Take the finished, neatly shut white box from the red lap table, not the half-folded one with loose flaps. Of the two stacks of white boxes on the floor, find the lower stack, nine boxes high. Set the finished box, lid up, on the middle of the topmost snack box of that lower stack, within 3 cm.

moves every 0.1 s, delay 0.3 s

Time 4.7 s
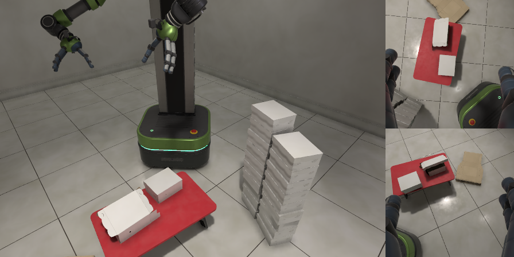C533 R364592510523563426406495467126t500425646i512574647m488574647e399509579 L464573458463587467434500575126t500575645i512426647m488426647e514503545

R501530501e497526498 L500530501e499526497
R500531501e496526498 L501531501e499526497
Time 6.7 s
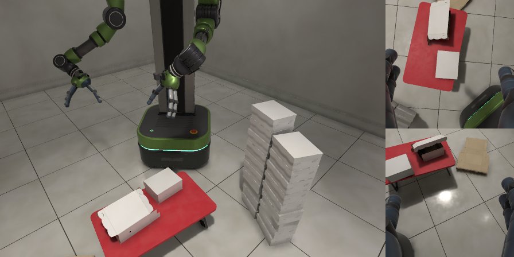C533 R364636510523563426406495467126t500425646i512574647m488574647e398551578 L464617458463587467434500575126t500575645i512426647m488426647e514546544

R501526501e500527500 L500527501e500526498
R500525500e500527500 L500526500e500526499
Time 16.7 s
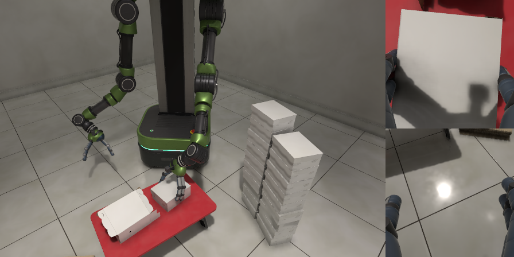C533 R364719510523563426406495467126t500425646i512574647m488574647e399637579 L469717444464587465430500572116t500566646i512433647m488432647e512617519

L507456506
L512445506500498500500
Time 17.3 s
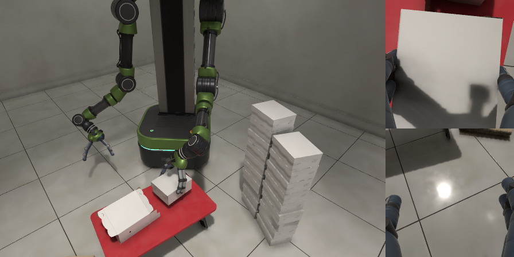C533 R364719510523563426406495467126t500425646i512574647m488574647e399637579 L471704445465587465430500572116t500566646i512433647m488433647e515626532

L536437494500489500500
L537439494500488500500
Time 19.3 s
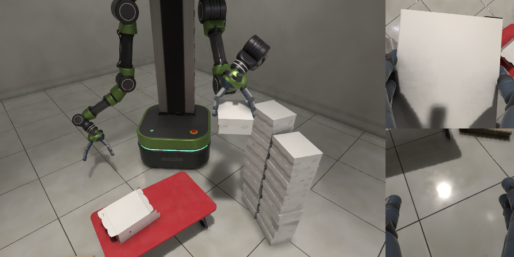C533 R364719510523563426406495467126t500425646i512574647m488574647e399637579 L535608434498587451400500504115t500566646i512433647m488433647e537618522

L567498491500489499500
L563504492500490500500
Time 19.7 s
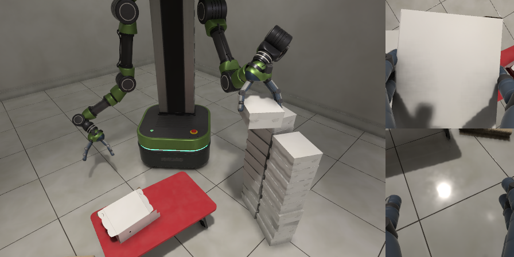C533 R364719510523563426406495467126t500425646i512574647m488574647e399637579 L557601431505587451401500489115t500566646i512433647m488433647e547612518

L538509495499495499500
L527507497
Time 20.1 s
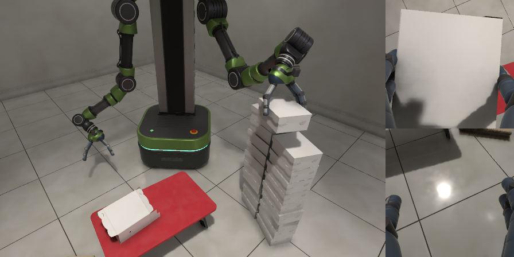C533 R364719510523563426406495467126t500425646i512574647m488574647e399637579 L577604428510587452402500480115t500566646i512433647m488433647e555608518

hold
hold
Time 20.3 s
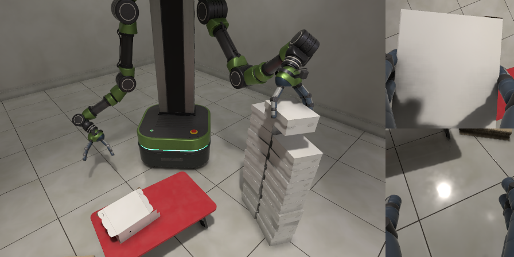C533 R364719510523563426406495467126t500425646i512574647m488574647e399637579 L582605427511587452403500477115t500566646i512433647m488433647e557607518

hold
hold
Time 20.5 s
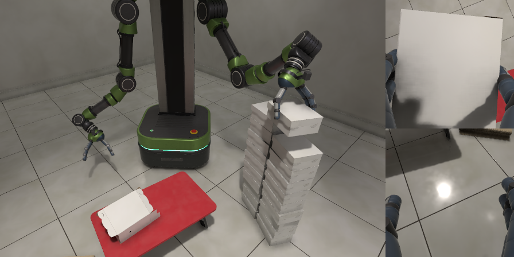C533 R364719510523563426406495467126t500425646i512574647m488574647e399637579 L584606427511587452403500477115t500566646i512433647m488433647e558607518

L499499501
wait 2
L509499501t500487502i500516503m500515503
L519500500
L529507499
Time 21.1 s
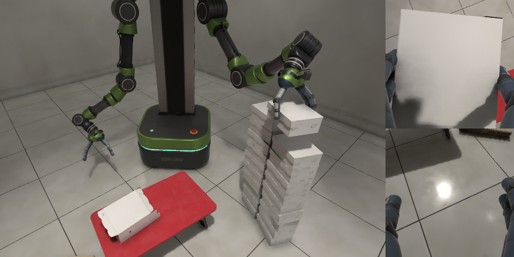C533 R364719510523563426406495467126t500425646i512574647m488574647e399637579 L584606427512587451403500477115t500566646i512433647m488433647e558607518

L532516499
L524528500
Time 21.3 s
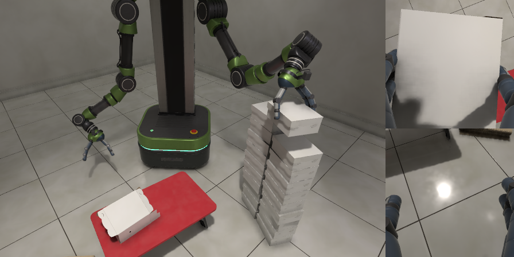C533 R364719510523563426406495467126t500425646i512574647m488574647e399637579 L584606427512587451403500477115t500566646i512433647m488433647e558607518

L514536502500499500500
L505538503
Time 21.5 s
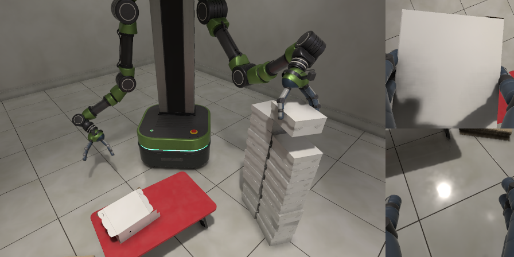C533 R364719510523563426406495467126t500425646i512574647m488574647e399637579 L588606427512587451403500477115t500567645i512434647m488434647e560605518

L501536503
L500530503
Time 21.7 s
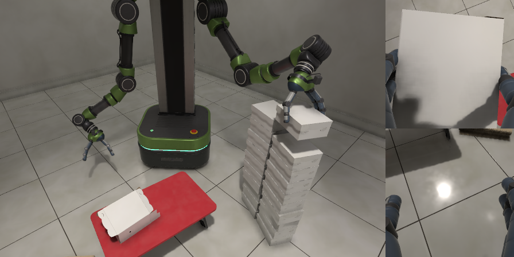C533 R364719510523563426406495467126t500425646i512574647m488574647e399637579 L594610426511587452403500477115t500567645i512434647m488434647e562605519

L499525503
L499519503
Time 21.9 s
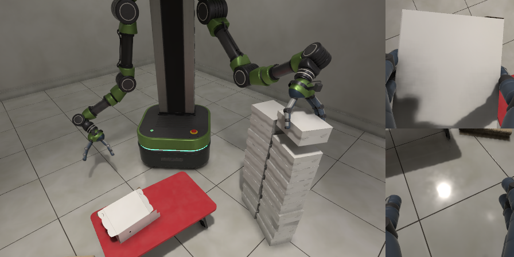C533 R364719510523563426406495467126t500425646i512574647m488574647e399637579 L595617427511587452403500476115t500567645i512434647m488434647e561607521

L499514503
L499507502
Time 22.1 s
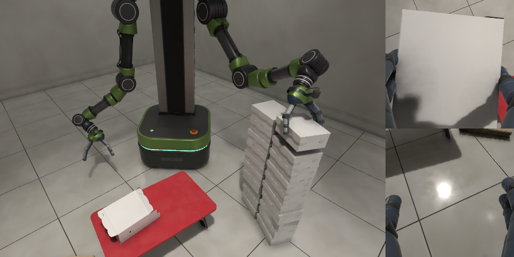C533 R364719510523563426406495467126t500425646i512574647m488574647e399637579 L595622427512587452403500476115t500567645i512434647m488434647e560609522

hold
L499500501
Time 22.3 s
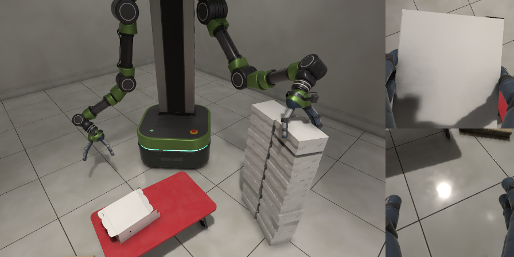C533 R364719510523563426406495467126t500425646i512574647m488574647e399637579 L595626427512587452403500476115t500567645i512434647m488434647e559611524

hold
hold
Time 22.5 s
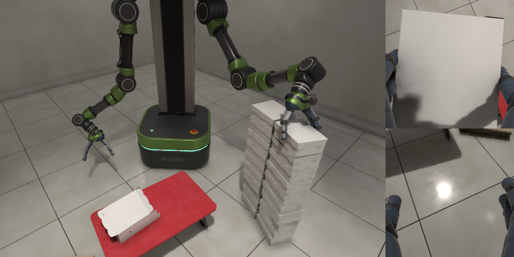C533 R364719510523563426406495467126t500425646i512574647m488574647e399637579 L595628428512587452403500476115t500567645i512434647m488434647e559611524

Lt500493502i500507502m500506502
Lt500501500i500500501m500500501
Lt500501500i500498500m500499500
Lt500502500i500498500m500498500
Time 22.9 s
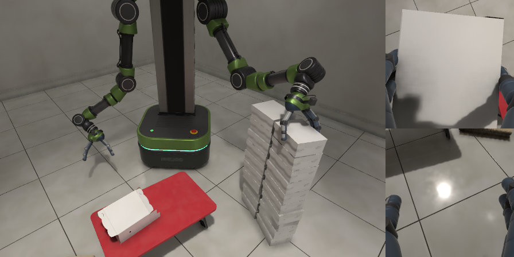C533 R364719510523563426406495467126t500425646i512574647m488574647e399637579 L594628428512587452403500476117t500568645i512433647m488433647e559612524

Lt500503500i500497500m500497500
Lt500506500i500495500m500495500
Lt500506500m500496500
hold
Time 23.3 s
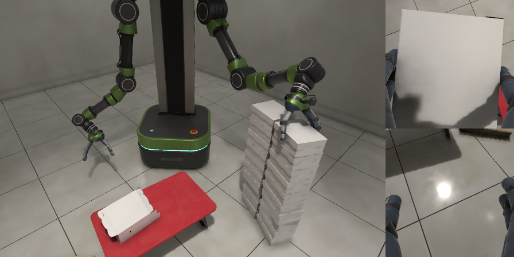C533 R364719510523563426406495467126t500425646i512574647m488574647e399637579 L594628428512587452403500476121t500570645i512432647m488430646e559612524

Lt500500501i500499500
hold
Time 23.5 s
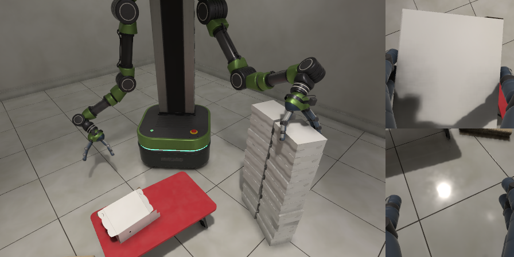C533 R364719510523563426406495467126t500425646i512574647m488574647e399637579 L594628428512587452403500476126t500574645i512428647m488427646e559612524

L500495501
L500489501
L500479501
L499470502
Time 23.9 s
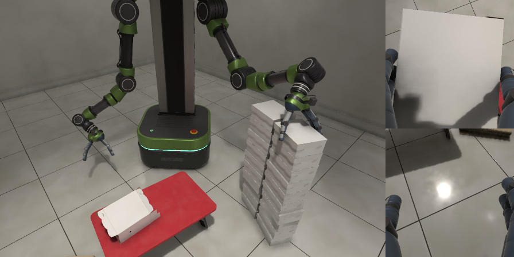C533 R364719510523563426406495467126t500425646i512574647m488574647e399637579 L594628428512587452403500476126t500576645i512426647m488425646e559612524

L499461505
L498455509
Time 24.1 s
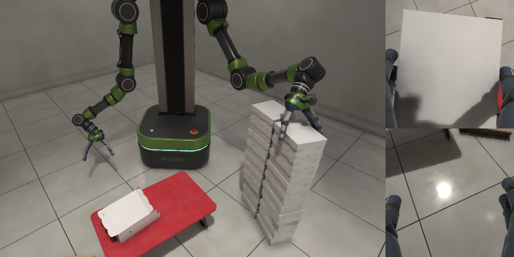C533 R364719510523563426406495467126t500425646i512574647m488574647e399637579 L594627428512587452403500476126t500575646i512426647m488425646e559611524

L497454512
L496456514
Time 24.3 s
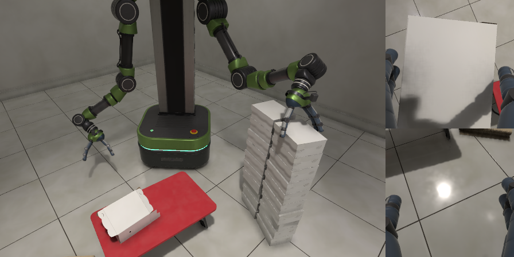C533 R364719510523563426406495467126t500425646i512574647m488574647e399637579 L594623428512587452403500476126t500575646i512426647m488425646e560610523

L496461515
L497467514
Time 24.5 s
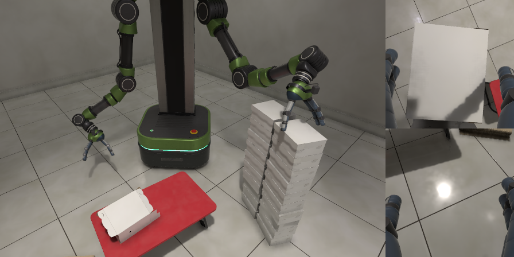C533 R364719510523563426406495467126t500425646i512574647m488574647e399637579 L594616429512587452403500476126t500575646i512426647m488425646e561609522

L497475511
L498485507
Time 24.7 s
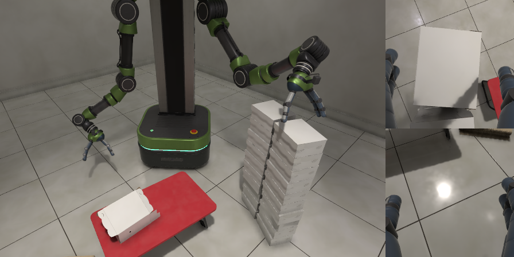C533 R364719510523563426406495467126t500425646i512574647m488574647e399637579 L594609431512587451403500476126t500575646i512426647m488425646e562607521

hold
hold
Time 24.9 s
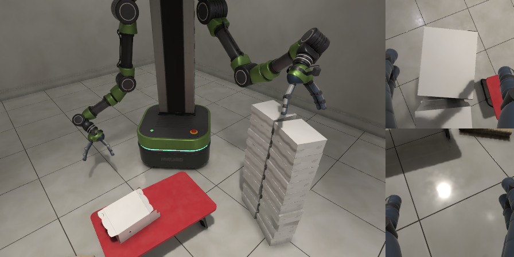C533 R364719510523563426406495467126t500425646i512574647m488574647e399637579 L593603433512587452403500476126t500575646i512426647m488425646e563606521

hold
hold
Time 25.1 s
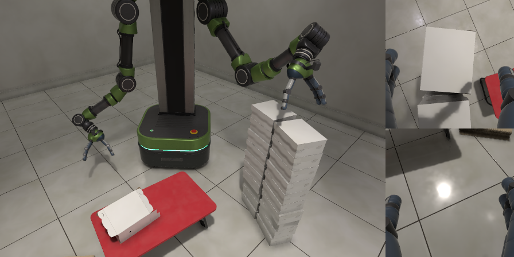C533 R364719510523563426406495467126t500425646i512574647m488574647e399637579 L593600435512587452403500476126t500575646i512426647m488425646e564605520

hold
hold
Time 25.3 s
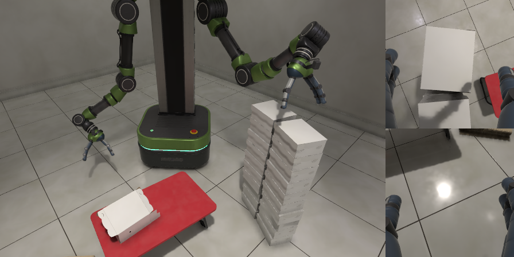C533 R364719510523563426406495467126t500425646i512574647m488574647e399637579 L593600435512587452403500476126t500575646i512426647m488425646e564605520

hold
hold
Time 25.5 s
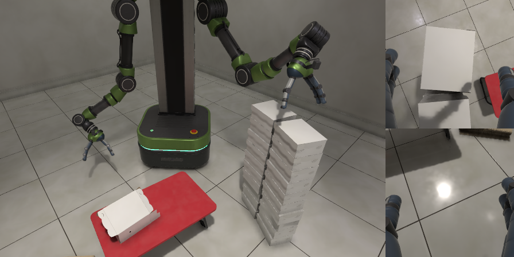C533 R364719510523563426406495467126t500425646i512574647m488574647e399637579 L593600435512587452403500476126t500575646i512426647m488425646e564605520

hold
hold
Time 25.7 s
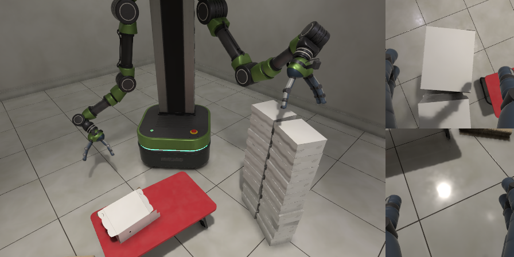C533 R364719510523563426406495467126t500425646i512574647m488574647e399637579 L593600435512587452403500476126t500575646i512426647m488425646e564605520

hold
hold
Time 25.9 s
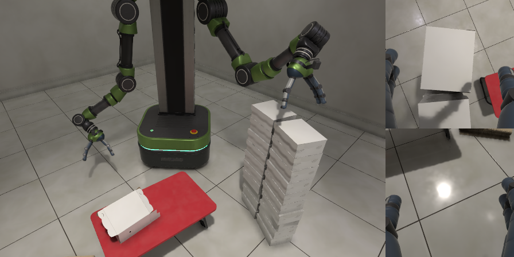C533 R364719510523563426406495467126t500425646i512574647m488574647e399637579 L593600435512587452403500476126t500575646i512426647m488425646e564605520

done
